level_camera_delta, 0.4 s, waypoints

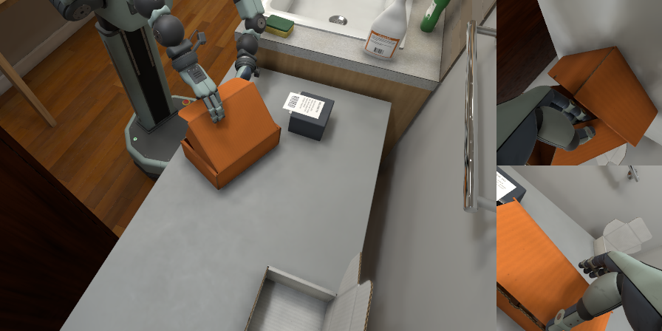R -101 592 566, 3 100 -4, 67 -5 -74, 81, tips 13 -10 103, 18 88 105, 3 89 105, -11 90 103. L 12 674 647, 53 19 -82, 84 -24 49, 3, tips 12 -26 103, 17 -42 105, 4 -40 104, -10 -47 100. Base. Camera 773, 0 84 54, 100 0 0

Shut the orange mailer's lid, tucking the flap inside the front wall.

R493514508489500491499t500500500i500501500m501501500r500500500 L500500500500500500520t501505500i500486500m500485501r500491501 B500500500
